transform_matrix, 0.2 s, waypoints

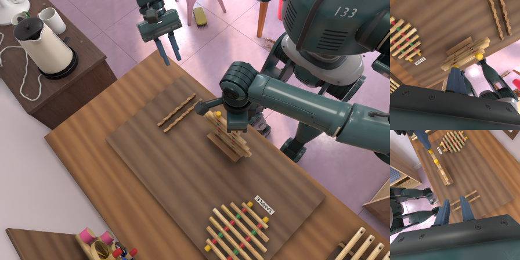R 427 -237 1115, 18 54 -82, 95 -31 0, 25. L 437 21 1061, 0 0 -100, -71 -70 0, 0. Base. Camera 679 217 1721, -21 -36 -91, -72 68 -10
right matrix: 0.253 0.950 0.181 0.427 0.779 -0.311 0.545 -0.237 0.574 0.004 -0.819 1.115; gripper: 0.025
left matrix: 0.705 -0.709 0.001 0.437 -0.709 -0.705 -0.003 0.021 0.003 0.002 -1.000 1.061; gripper: 0.000
base: 0.000 0.000 0.000

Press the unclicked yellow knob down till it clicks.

left matrix: 0.705 -0.709 0.000 0.435 -0.709 -0.705 -0.003 0.022 0.002 0.002 -1.000 1.051
